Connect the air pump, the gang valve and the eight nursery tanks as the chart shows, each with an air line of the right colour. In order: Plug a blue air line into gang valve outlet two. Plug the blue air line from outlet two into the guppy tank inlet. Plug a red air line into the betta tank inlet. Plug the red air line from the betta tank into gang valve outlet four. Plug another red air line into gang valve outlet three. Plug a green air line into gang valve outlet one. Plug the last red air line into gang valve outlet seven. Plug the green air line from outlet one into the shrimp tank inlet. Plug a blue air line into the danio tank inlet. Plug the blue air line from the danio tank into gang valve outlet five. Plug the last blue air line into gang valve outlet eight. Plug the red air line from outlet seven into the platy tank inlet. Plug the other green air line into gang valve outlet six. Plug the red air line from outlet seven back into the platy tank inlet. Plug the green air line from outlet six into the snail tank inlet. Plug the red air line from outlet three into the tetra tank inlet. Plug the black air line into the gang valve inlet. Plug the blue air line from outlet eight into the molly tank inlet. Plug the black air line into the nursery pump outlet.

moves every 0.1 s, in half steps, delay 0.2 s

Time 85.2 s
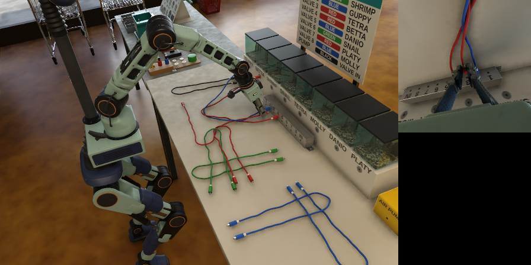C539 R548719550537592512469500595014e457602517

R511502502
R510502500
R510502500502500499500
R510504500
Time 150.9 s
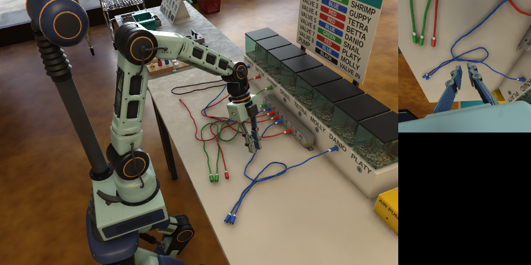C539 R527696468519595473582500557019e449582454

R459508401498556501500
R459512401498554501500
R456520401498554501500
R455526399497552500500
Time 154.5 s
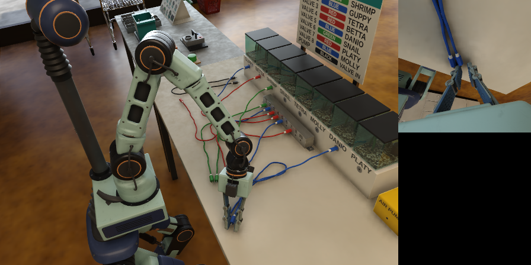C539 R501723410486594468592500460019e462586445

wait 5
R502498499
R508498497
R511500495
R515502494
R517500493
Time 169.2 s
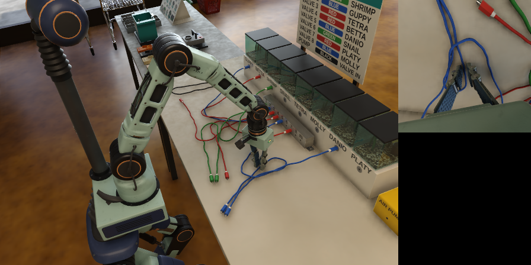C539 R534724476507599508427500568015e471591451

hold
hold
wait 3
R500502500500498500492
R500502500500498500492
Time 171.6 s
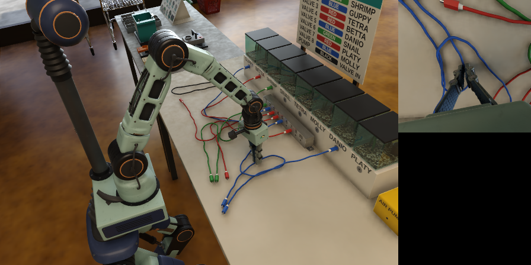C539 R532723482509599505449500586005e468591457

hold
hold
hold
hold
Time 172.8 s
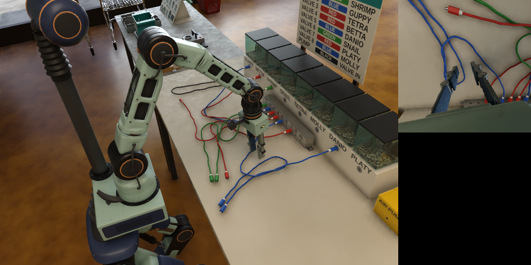C539 R532711482510599506449500586038e462587455

hold
hold
hold
R495486493500506500500
R487472482502516499500
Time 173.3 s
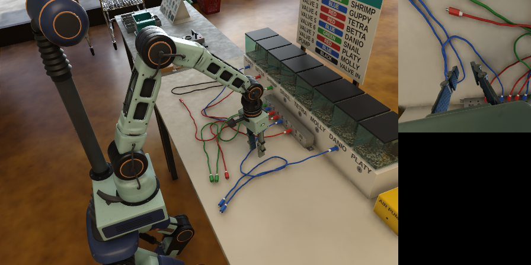C539 R532710482509599505449500586038e461587454

R472474461502536496500
R459488443501556494500
R457498440501568494500
R461502445501570494481
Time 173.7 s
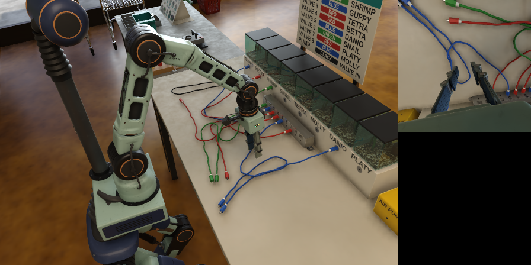C539 R528706476512599504467500594038e455584452

R464502450499570496500
R465500454499572496500
R466500456498572494500
R469502456497572495500
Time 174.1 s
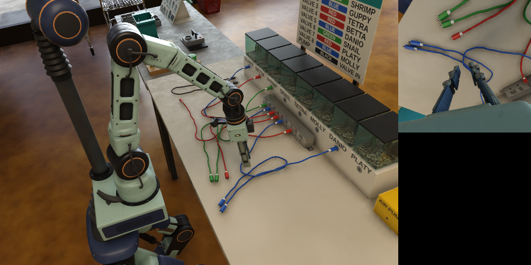C539 R519706464517598497519500598023e444580448

R470502458495572496500
R471500459495572496500
R470500458495572496500
R473502458495572496500
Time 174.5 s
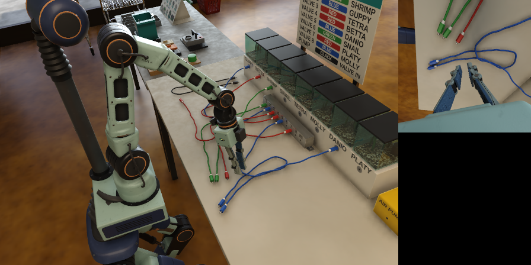C539 R512706455516598485567500574019e439579446

R473504458493572497500
R471504456494572499500
R470504455494572499500
R471506452493572500500
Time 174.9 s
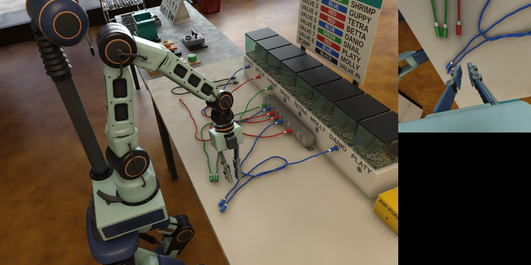C539 R506706446508596475596500530019e438579446

R470508450493570500500
R467512447494570502500
R465524444495568503500
R468536449495560503500
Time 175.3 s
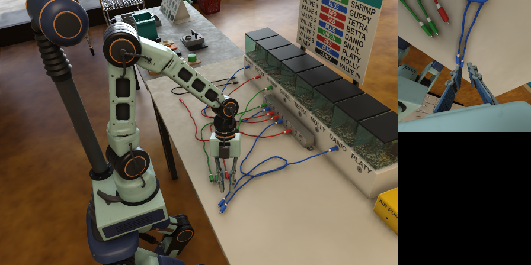C539 R499708435493595470597499476019e441580447

R480540465494538502500
R492532486497514500500
R499520498500504500500
hold
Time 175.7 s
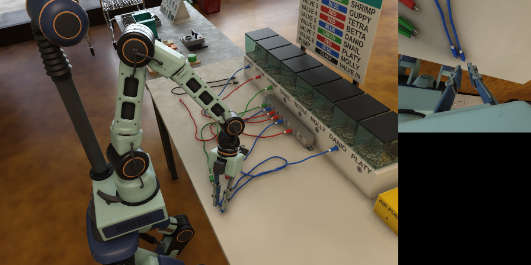C539 R493715426480594472582500443019e450582450

R501502502
hold
hold
hold
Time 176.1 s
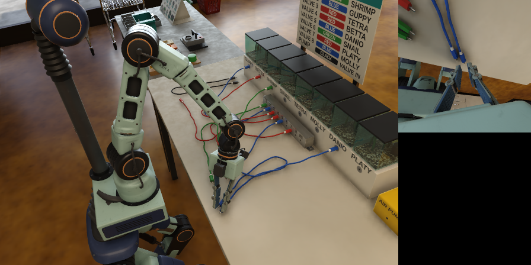C539 R493717426480594473581500442019e452583451

hold
R502504499500498500500
R502506499499496498500
R500506500497496500500
R500506500498496501500
R500508500
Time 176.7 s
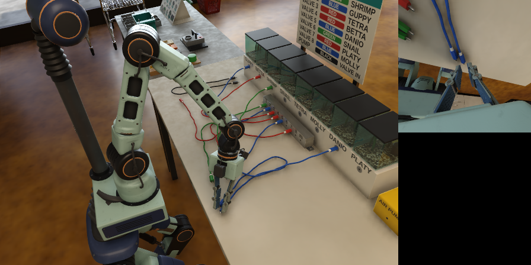C539 R494718426481594472582499443019e453583451

R499510498
R499510498
R500510500
R500510500
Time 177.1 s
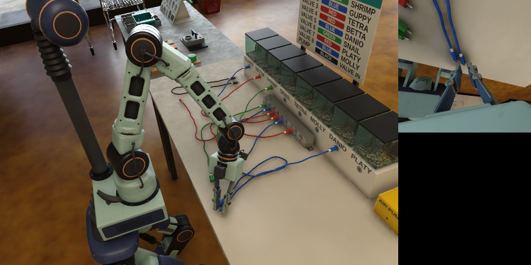C539 R493720426481594471583500445019e454584452

R500510500
R500510500
R500510500
R500510500
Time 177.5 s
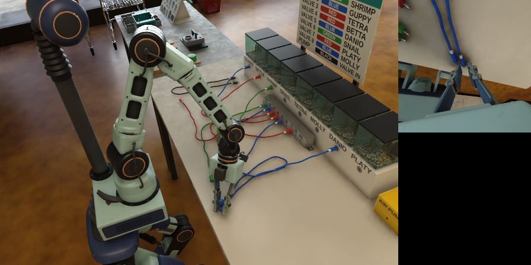C539 R493722426481594471583500444019e456585453

R500510500
R500500500
hold
hold
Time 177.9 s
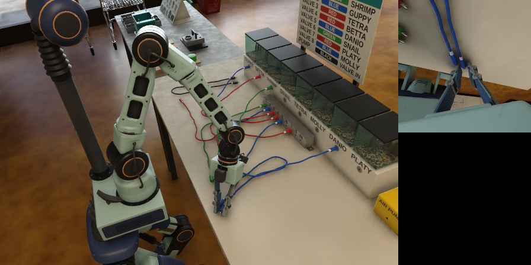C539 R493724426481594471583500444019e458585454

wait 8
R502498499
R507498495
R513500491
R518500487
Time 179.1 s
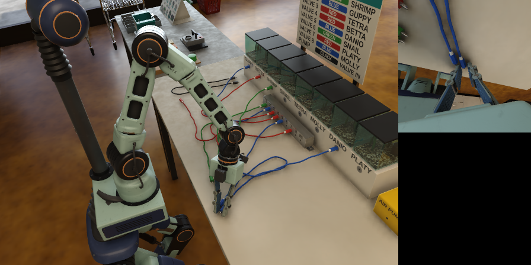C539 R494723426481594471583500445019e458585454

R522500487
R517500490
R511500492
R503500498
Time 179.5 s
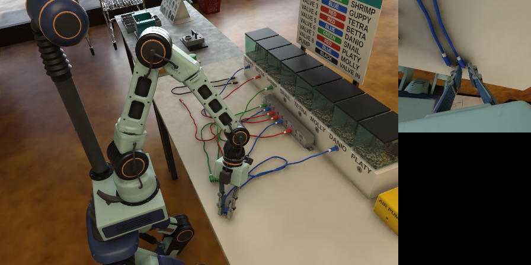C539 R498723423481594471583500444019e460586454

hold
hold
hold
hold
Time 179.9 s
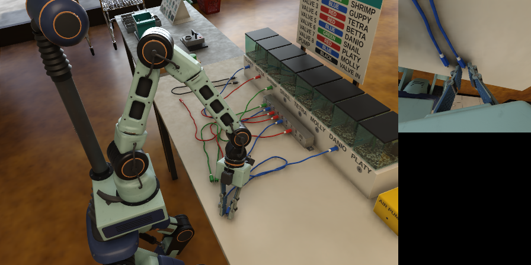C539 R498723423481594471583500444019e461587454

hold
hold
R500500503500498500500
R502500506500496500500
R504500509500492500500
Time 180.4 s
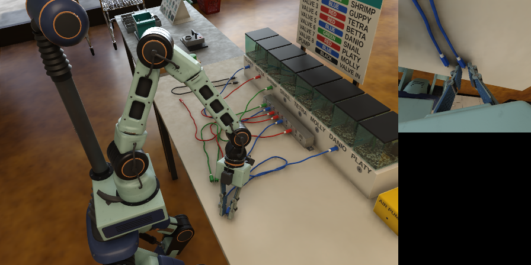C539 R498723423481594471583500445019e461587454

R504500509502492499500
R504500509502492499500
R504500509500492500500
R504500509500492500500
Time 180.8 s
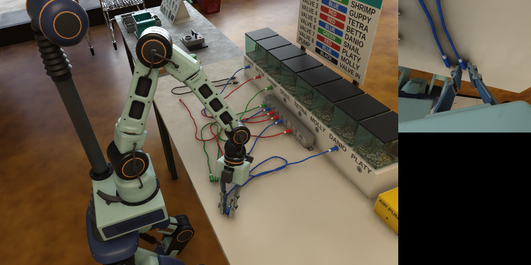C539 R499723425483594471586500449019e460586454

R504500509500492500500
R504500509500490500500
R504500509500490500500
R504500509500492500500
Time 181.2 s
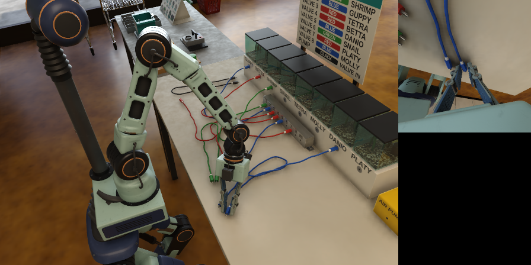C539 R500723427485594469589500454019e460586455

R504500509500492500500
R503502508500494500500
R500504503
R500508500
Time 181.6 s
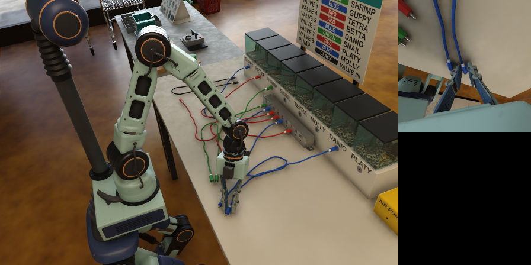C539 R501723429487594468592500461019e459586455

R500500500
hold
hold
hold
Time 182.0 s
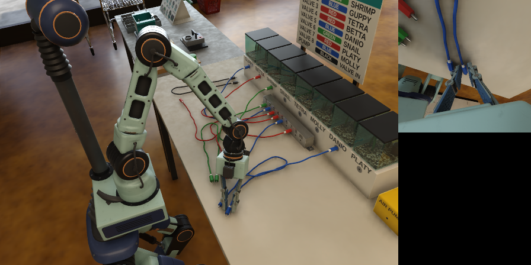C539 R501723429487594468592500461019e459586456

hold
hold
R499500498
hold
hold
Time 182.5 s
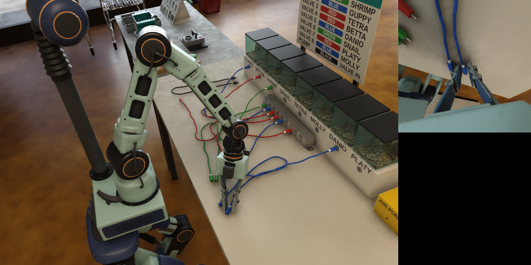C539 R501723429487594468592500461019e459586456

hold
hold
R500502500500500500481
R500500500
R500492500
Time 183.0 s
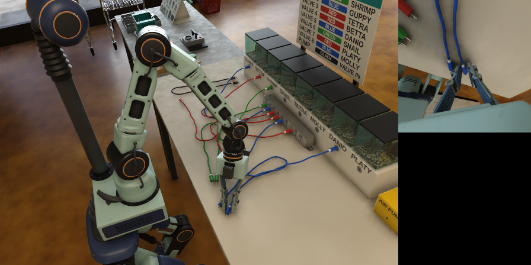C539 R501723429487594468592500461019e459586456

R500482500
R500466500
R500452500
R501446502
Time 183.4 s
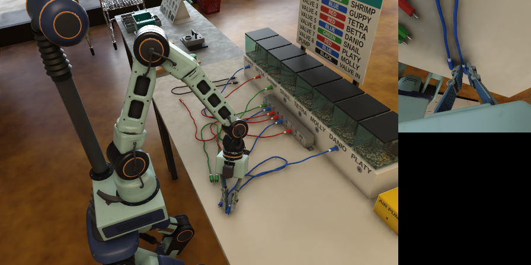C539 R501722429487594468592500461014e457585455

R501448502501498502500
R502448499
R500452497
R500470500
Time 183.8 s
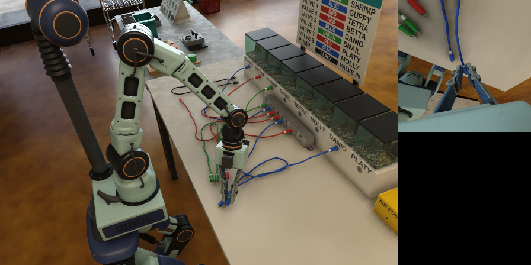C539 R501710429487594469592500461014e448582450

hold
R500500500
hold
hold
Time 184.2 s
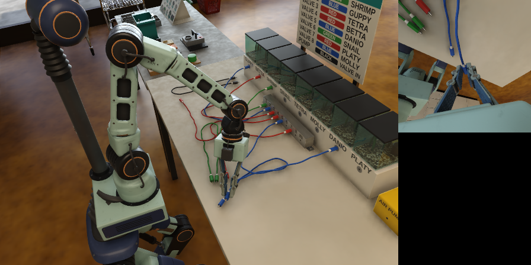C539 R501704429487594469592500462014e444580447

hold
R511494519500492500500
R526486540500482500500
R545478566500466500500
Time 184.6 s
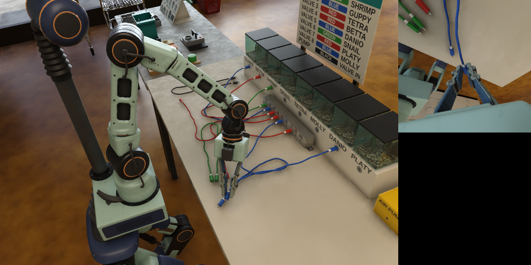C539 R501704429487594469592500462014e444580447

R556474583500450500500
R559476590500440500500
R555482588502436499500
R555488584502434499500
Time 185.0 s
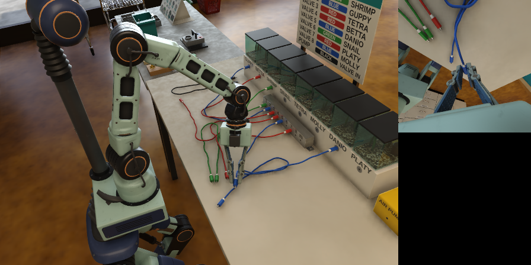C539 R510699442495594466599501485014e445581450

R554492582502430499500
R551498579502430499500
R552498576502428499500
R552500576502428499500
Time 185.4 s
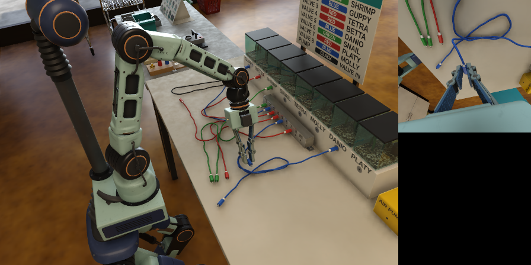C539 R522696460511594468594501535014e447582455

R552504576502428499500
R553508575502428499500
R553510575502428499500
R555516577502430499500
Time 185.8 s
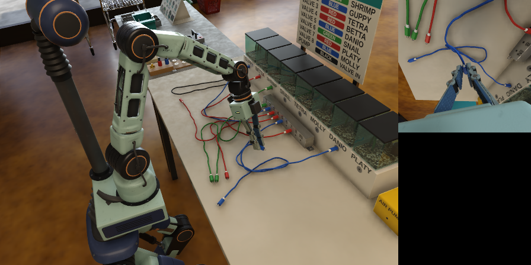C539 R533696477526594478563501578014e450583458

R557522577502432499500
R559534576500434500500
R561548572503438500500
R565564564503444500500
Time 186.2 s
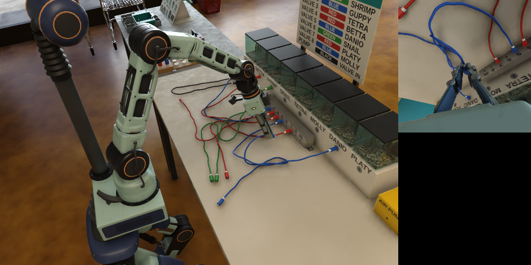C539 R546700493534594494514501599014e458587460

R566570548502454499500
R550558528502474499500
R530538511
R512518504
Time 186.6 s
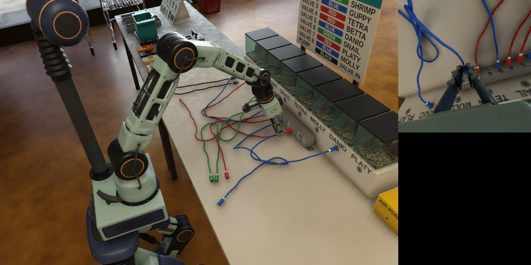C539 R560712507532594508473501596014e475597463

R506508501
hold
R500502500
hold
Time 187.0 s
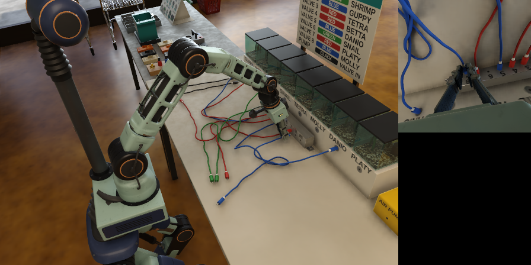C539 R564718508532594510470500595014e480601464

hold
hold
R502502499
R506504501
R508504501500498500500
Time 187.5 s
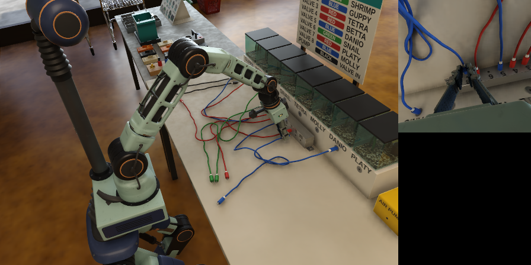C539 R564718508532594510470500595014e480601464

R508504501
R510502500
R510504500
R508504501500498500500
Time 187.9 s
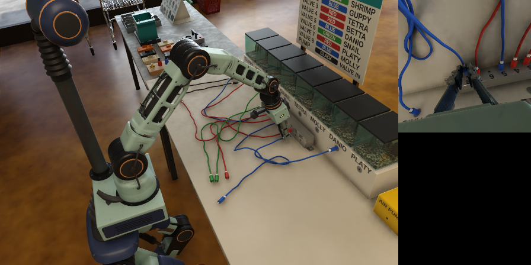C539 R565719508532594510469500595014e482602464

R508504501
R511504502
R511502502
R511500505
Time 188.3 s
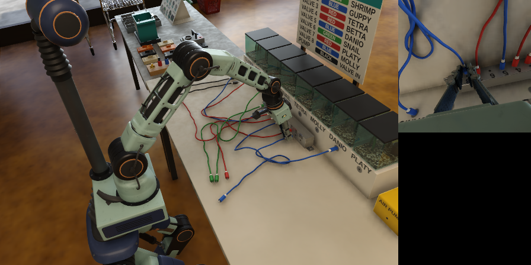C539 R567719508532594510468501595014e483604464

R511500505
R512500504
R513500505
R515500504502500499500
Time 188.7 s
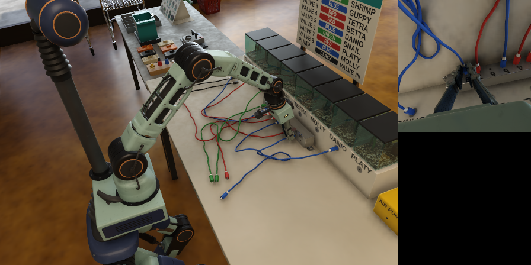C539 R569719509531594510468501595014e484605464

R519500506
R520500508
R523498508
R524498510
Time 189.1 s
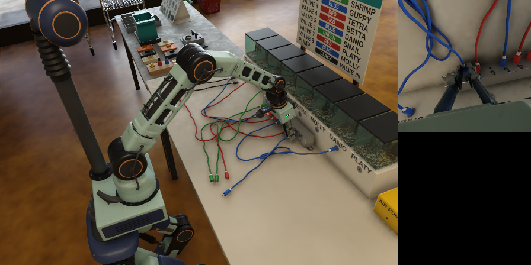C539 R570719509530595510468500595014e486607464

R523498508
R527496510
R503504500500500500500
hold
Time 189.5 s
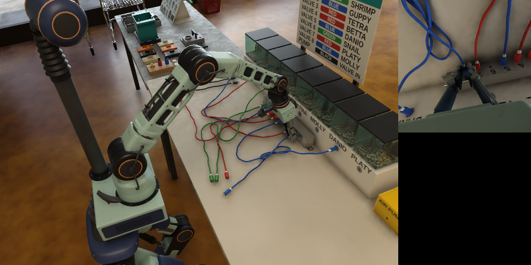C539 R571719510529595509468500595014e487608464

hold
hold
hold
hold
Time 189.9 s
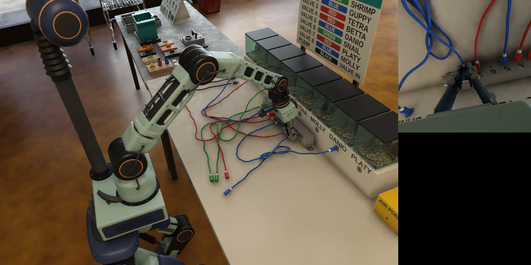C539 R571720510529595510468500595014e487608464

R500502500
R500500500500500500510
R500500500500500500508
hold
hold
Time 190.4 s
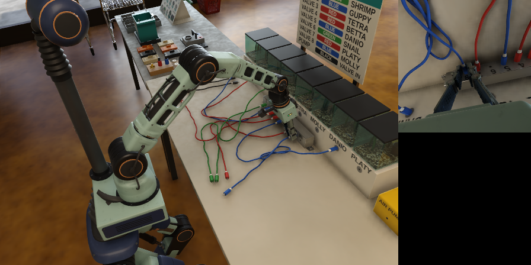C539 R572720510529595510468500595021e487608464

R497498500
R488482496
R476462490500504500500
R449444480500522500500
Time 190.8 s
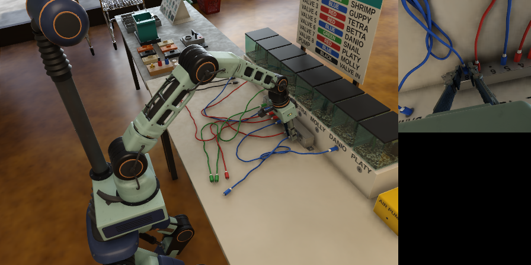C539 R571719510529595510468500595022e487607464

R424438469500540500500
R413442464500554500500
R413454461500562500500
R415464460497566500500
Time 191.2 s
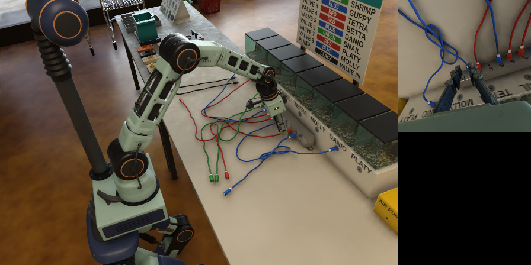C539 R558707505531595504488500599022e475597463

R418468458497568500500
R425470453498570501500
R433474447498570501500
R443492440498570501500
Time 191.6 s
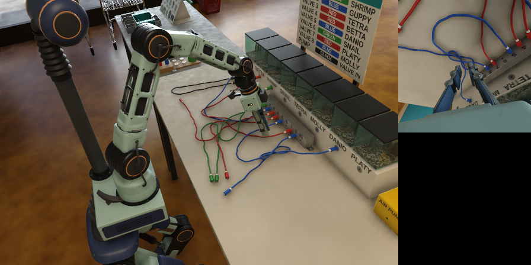C539 R540699496530595489536499593022e457588465

R448512437497570500500
R442526443496568501500
R431530451497568502500
R421534455498566501500
